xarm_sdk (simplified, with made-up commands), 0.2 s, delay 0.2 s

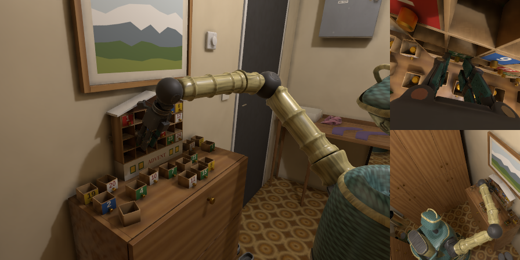R 799 -85 145, 48 -15 -87, -29 -96 0, 29. Camera 368 634 468, 30 -90 -32, -94 -33 3
arm.set_servo_cartesian([799.1, -85.2, 144.6, 179.9, -29.9, -16.9])
arm.set_gripper_position(221)

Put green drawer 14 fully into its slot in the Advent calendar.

arm.set_servo_cartesian([778.0, -73.0, 142.0, 179.9, -30.1, -16.8])
